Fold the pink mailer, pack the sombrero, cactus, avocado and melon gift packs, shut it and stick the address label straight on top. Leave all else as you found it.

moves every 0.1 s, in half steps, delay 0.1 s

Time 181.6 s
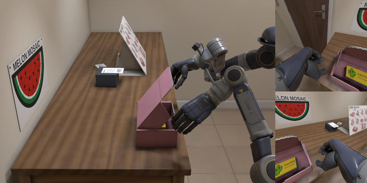C525 R538633559460586468429493570027t515526624i521568626m504568626r488568621l472571609e594639615 L535635478466585539576500565026t515473624i521432625m504432625r487432622l473430609e595642421

R508464498532484506500t500499500m500501500r500501500l500501500e482428526 L460486482496536498500t500499500m500502500l500502500
R508462490532486510500t500499500e478422518 L456486488498536500500t500497500i500502500m500501500r500501500
R508464486530486512500t500499500i500501500m500502500r500501500l500501500e482418516 L456486490500536500500t500501501m500502500r500502500l500502500
R508464486530484514500t500499500e492410520 L456488492500538502500t500497500i500502500m500501500
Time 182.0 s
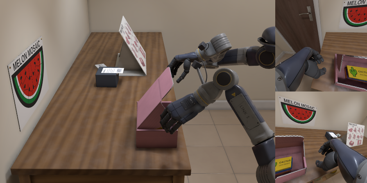C525 R540625559458589485423473558029t515525624i521569626m504569625r487569621l473571609e590622620 L525632475480587545591499542021t515470624i521435625m504434625r487434622l473432609e597640417

R508464486530484514500t500498500i500501500r500501500l500501500e496404514 L454488492500538502500t500499500m500502500
R510464486530486514500t500499500r500501500l500501500e500398508 L456486492500536502500t500496499i500503500m500501500r500501500l500501500e492492500
R510464486530486512500t500499500i500501500m500501500r500501500l500502500e504396502 L456488492500536502500t500501500i500501500m500499500r500501500l500502500e482482506
R508464486530484512500t500499500l500501500e510406498 L454488492500536500500t500496499i500502499m500501500r500501500
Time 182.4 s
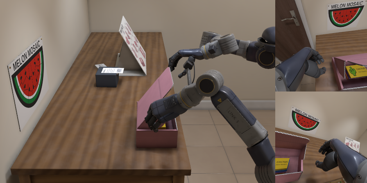C525 R541617556449586501421453540031t515524624i521570626m504570625r487571622l473573609e589599622 L516629473493587549599500514017t515468624i521437625m504435625r487435622l473433609e594636417

R508466486530484512500i500501500r500501500l500501500e508430494 L454488494500536500500t500502500i500501500m500499500r500502500
R510466486530486512500t500499500e498460488 L454490498500536502500t500497500i500502500m500501500l500501500
R510466484530486514500t500499500i500501500m500501500r500501500l500501500e488488482 L450494502500536504500t500501501i500500501m500502500
R508464478530484514500r500501500e486494484 L444508514496536506500t500497500i500501500m500501500
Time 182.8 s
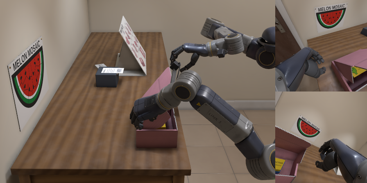C525 R542610553440579514423439518033t515523624i521571626m504571625r487572622l473574609e589589619 L505627473507587550599500486015t515467624i521439625m504436625r487437622l473435609e587629421

R504464470528486512500e482484474 L438524528494536508500t500501500i500499500m500502500
R496468446520490508500e468472446 L436534544494534508500
R486476420512494506500e454470420 L442542556494528508500
R482480408e452476406 L462544572494520508500
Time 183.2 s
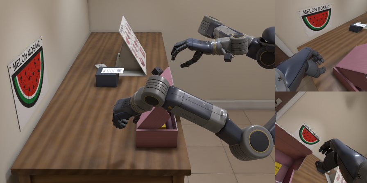C525 R540603542434572521427432502034t515522624i521572626m504572625r487572622l473574609e582584608 L491634482515589543592504461015t515468624i521438625m504438625r487437622l473435609e577622434

R482482406e458484404 L484542584494512506500
R482484406500500500500e468486404 L498540592496506504500
R482486414 L502540594498504502500
R490490448 L502540592498504502500
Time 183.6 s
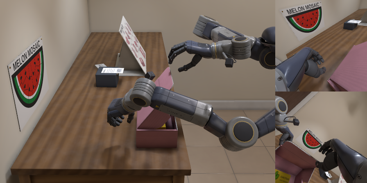C525 R536599521434572522427432501034t515522624i521572626m504572625r487572622l473574609e575580586 L489644501515591540589505454016t515468624i521438625m504438625r487437622l473435609e574624445

R498496484 L500536586496504502500
L502522556
hold
hold
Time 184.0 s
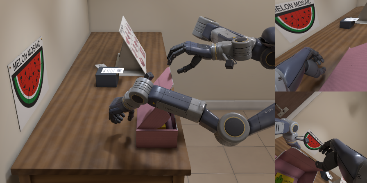C525 R535599519434572522427432501034t515522624i521572626m504572625r487572622l473574609e574580584 L489649513516591538588505452016t515468624i521438625m504438625r487437622l473435609e572626452

hold
hold
hold
hold
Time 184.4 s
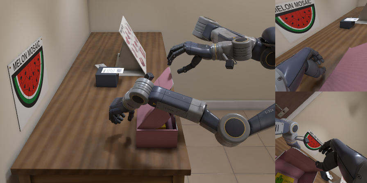C525 R535599519434572522427432501034t515522624i521572626m504572625r487572622l473574609e574580584 L489649513515591538588505453016t515468624i521438625m504438625r487437622l473435609e572626451

L504498500
hold
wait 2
R502518500500498504500t500501500i500499500m500499500r500499500l500499500 L510500510
R500536500500498508500t500504500i500496500m500496500r500496500l500496500 L516504520
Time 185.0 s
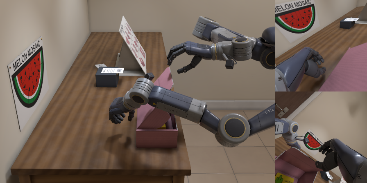C525 R535599519433571521427432501034t515522624i521572626m504572625r487572622l473574609e574581585 L489649513515591538588505453016t515468624i521438625m504438625r487437622l473435609e573626451

R490542502500498508500t501508499i500495499m500498500 L518506522
R482536502t500503500i500496500m500497500r500497500 L520504522
R478534500t500504499i500497499r500496500l500496500e496514504 L520504522
R478530500t501514496i499492498m500495498 L518504520
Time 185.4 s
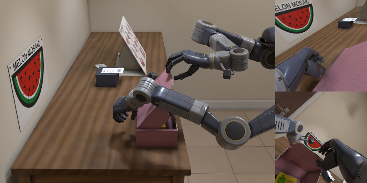C525 R532608519430569521430429500025t515528624i521567625m504569625r487568622l473570609e573586585 L493651518515591538588505453016t515468624i521438625m504438625r487437622l473435609e574629451

R488518500t500502500i500498500m500499500 L512502512
Rt501511497i500494499m500497499
Rt499493502i500503501m500499501
Rt500502500i500499500m500499500r500497500l500497500 Lt500501501
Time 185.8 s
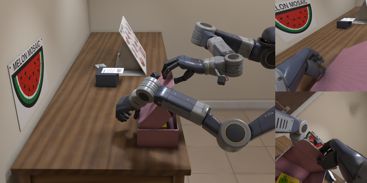C525 R529612519430569521430429500014t515535623i521562625m504565625r487565622l473567609e572587585 L494651520515591538588505453015t515468624i521438625m504438625r487437622l473435609e574630451

Rt499495502i500501501m500499501
Rt500504500i500498500m500499500r500498500
Rt502515495i500492497m500495498 Lt500501500
Rt500499500i500499500m500498500r500497500l500498500
Rt500503499i500498500m500498500
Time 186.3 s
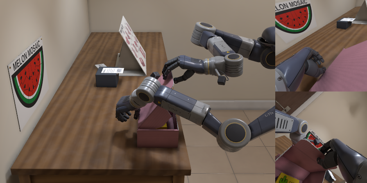C525 R529612519430569521430429500003t516542621i521558623m504562624r487563622l473564609e572587585 L494651520515591538588505453016t515468625i521438625m504438625r487437622l473435609e574630451

Rt501510496i499494498m500497499r500496500l500496500
Rt503525489i499486495m500493497r500499500l500499500
Rr500497500l500497500
Rt502517492r501495498l500499500
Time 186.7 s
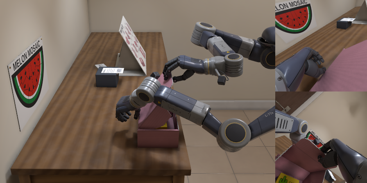C525 R529612519430569521430429500000t516545621i520557624m504559623r487560622l473562609e572587585 L494651520515591538588505453016t515469625i521438625m504438625r487437622l473435609e574630451

Rt502517492i500486495m500495499r501494498l500498500
Rt503519490i500486494l500498499
Rt503521489i499485493m500494498
Rt503522489i498484494m500494498
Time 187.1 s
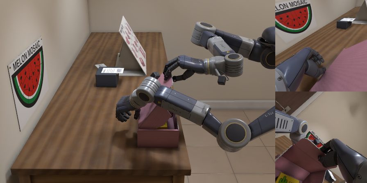C525 R530612519430569521430429500000t516544621i522556624m504558624r488558622l473561609e572587585 L494651520515591538588505453016t515469625i521438625m504438625r487437622l473435609e574630451

Rl500499500
hold
R502500502500502502500
R506504502500502516500
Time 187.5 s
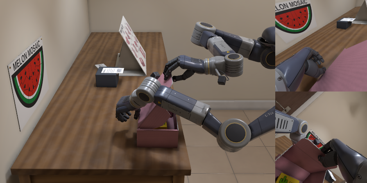C525 R530612519430568520430429500000t516544621i519556625m504557624r488558622l473560609e572587585 L494651520515591538588505453016t515469625i521438625m504438625r487437622l473435609e574630451

R510508502500500530500
R512510500500500538500
R510510500500500538500e494510474
R508508498498500534500e492526478
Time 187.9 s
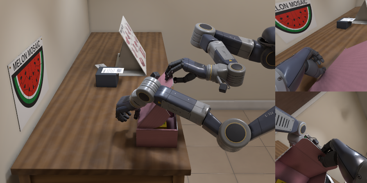C525 R531613519417551521448415499000t515544621i519556625m504557624r488558622l472561609e571589581 L494651520515591538588505453016t515468624i521438625m504438625r487437622l473435609e574630451

R506508498498500532500e486598504
R506510502498502534500e490636516 Le500500502
R506512506498504536500e500616512
R506512504500502538500e506584510
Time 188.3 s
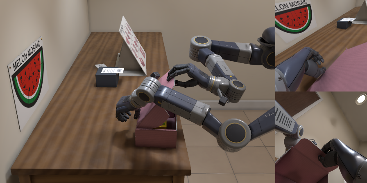C525 R532614519407529520470405500000t515544621i519556625m504557624r488558622l473563609e570610582 L494651520515591538588505453015t515468624i521438625m504438625r487437622l473435609e574630451

R508516504500500536500e510570508 Lt500501500
R510520502498500528500e510558506
R510522502498502516500e510548500
R508524502e508536500 Lt500502500
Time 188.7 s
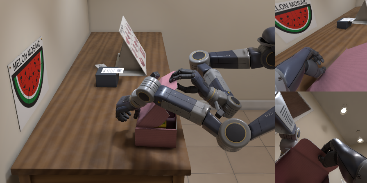C525 R534617519402508520492400499000t515544621i519556625m504557624r488559622l473564610e572623583 L494651520515591538588505453014t515467624i521438625m504438625r487437622l473435609e574630451

R504526502e508532502 Lt500503500
R500528504498498500500e510530508 Lt501504501
R494532506498494498500i501484492m501493496r500495498l500495499e512528516 Lt501506501
R488534504498490498500e514528522 Lt502508502
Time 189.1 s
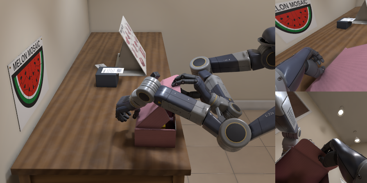C525 R536621519402506519494400499000t515545621i519557625m504558624r488559622l473563609e573628584 L494651519515591538588505453011t514463623i521438625m504438625r487437622l473435609e574630451

R484534506498490498500t503520490i500482491e516528526 Lt502510502
R484528504498490498500e512518522 Lt502511503
Ri499482492m500493498r500498499e506508512 Lt503513503
R490508502t503523488r500499500 Lt503513503
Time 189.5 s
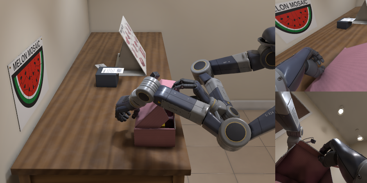C525 R535626519401506512494400500000t515544622i519557624m505557623r488557621l473559609e576632588 L494651519515591538588505453011t514464623i521438625m504438625r487437622l473435609e574630451

Lt503513503
hold
Lt504514503
R498506498502504492500e504510498 L506502508500504500500
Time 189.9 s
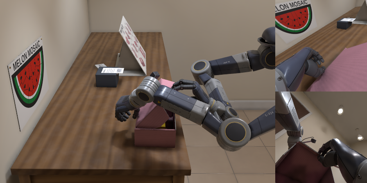C525 R535626519401505512495400501000t516543622i523557624m505557624r487557621l473559609e576632588 L494651520515591538588505453013t514466624i521438625m504438625r487437622l473435609e574630451

R504506498502510484500e512530492 L508502522500510500500t504514502
R506508498500510482500t501513495i498491497m500497499e514536492 L510502526502512500500
R504512500500504486500t500501500i500499500m500500499r500500499e514532498 Lt505512501
R500518502500500490500t500499500i500501500m500501500r500502500l500502500e514526506 Lt506511501
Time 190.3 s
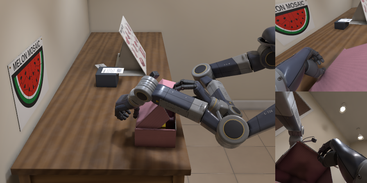C525 R536627519402513517487401502000t516543622i522557625m505558624r487557621l473559609e578639587 L494651522517591537585506447017t513470625i521438625m504438625r487437622l473435609e573629454

R500518502500500490500t500498500i501502500m500502500r500503500l500503500e516524508 Lt507510501
R500516502500500490500t500500499i500499499m500499499r500501500l500501500e516524508 Lt507509502
R498518502500498490500t500500499i500499499m500500499r500502500l500502500e516522510 Lt507508502
R496518502500496490500t500491500i500505500m500506500r500507500l500507500e516522512
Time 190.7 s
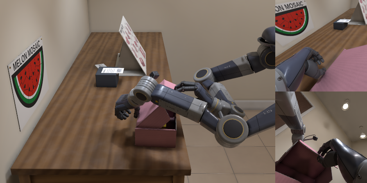C525 R537630519403518516482402502007t516539623i523561625m505562624r487559621l473561609e581644588 L494651522517591537585506447019t514471625i521438625m504438625r487437622l473435609e573629454

R496518502500496488500t499488501i499507500m500508501r500508501e518522512 L506502506t507507501
R492518502500496480500t499486501i499507500m499508501l500506500e522526512
R486518504498496472500t499493501i498505500m499506501e526530512 Lt506506501
R482516504496496468500t499498500i498502500m499503501r500501500e524528510 L510492506498500498500t506505501
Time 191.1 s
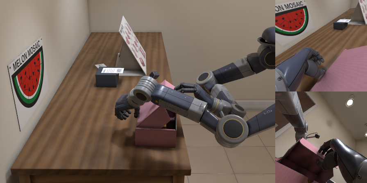C525 R537634519405529513471404502029t516526624i522571625m504571624r487567622l473569609e586649590 L494651522517591537585506447019t515471625i521438625m504438625r487437622l473435609e573629454

R482508504498498472500t500501500m500501501 L516474506498504498500t505505501
R486502504500500476500i499498500l500501501 L522460504498510498500
R488500502500500476500i499497500m500496500 L530458502496516494500t503506501
R488500502498500476500i500496501m500495500 L532464502494518492500t500505501
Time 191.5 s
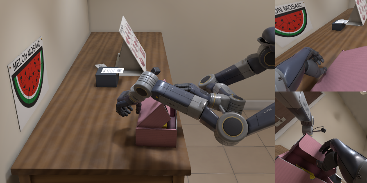C525 R535636519412546511454411503031t515526624i520572625m504573626r487567622l473570609e587651590 L497645523521591535582503443019t520471625i521438625m504438625r487437622l473435609e572625455

R486500502498500476500i500496501m500495500 L532466504494518492500t499504501e492466506
R488500502500500480500 L526474502496514494500t498503501
L514486500498508498500
Ri501501500 Lt498503500
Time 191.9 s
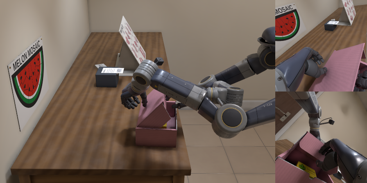C525 R533636519420558510442419504026t515526624i520566626m504567626r487567622l473570610e586651588 L503639523529591529575497434017t518470625i521438625m504438625r487437622l473435609e570619455

Ri501502500 Lt498503500
hold
Ri501503500
Ri501504501 Lt498502500
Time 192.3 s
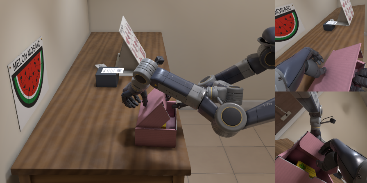C525 R533636519420559510441419504025t515526624i521566625m504567625r487567622l473570610e586651588 L503639523529591528574497433017t516470625i521438625m504438625r487437622l473435609e570619455

R502500502 L504500500
R510504502500504498500i500504501 L508502500500502500500
R518508502500506496500 L512506500502504500500t499503501
R518512500498504488500 L512508500
